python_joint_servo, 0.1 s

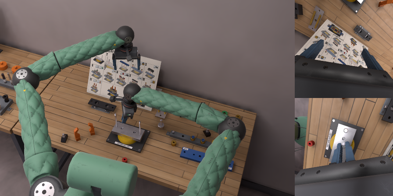R joints 94 14 -93 100 -79 76 -35, 662 207 130, -12 21 -97, 87 50 0, 11. L joints 109 43 -94 89 -77 98 -113, 851 263 321, 1 0 -100, -37 93 0, 110. Torso joints 592. Base. Camera -379 -325 1566, 63 24 -74, 36 -93 0
right.servo_j([1.647, 0.241, -1.623, 1.745, -1.375, 1.318, -0.611])
right.gripper.move(0.011)
left.servo_j([1.900, 0.758, -1.649, 1.550, -1.348, 1.715, -1.969])
left.gripper.move(0.110)
torso.move(0.592)
base.move(0.000, 0.000, 0.000)

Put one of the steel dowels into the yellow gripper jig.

right.servo_j([1.631, 0.227, -1.650, 1.747, -1.396, 1.284, -0.600])
right.gripper.move(0.000)
left.servo_j([1.900, 0.756, -1.650, 1.549, -1.349, 1.714, -1.968])
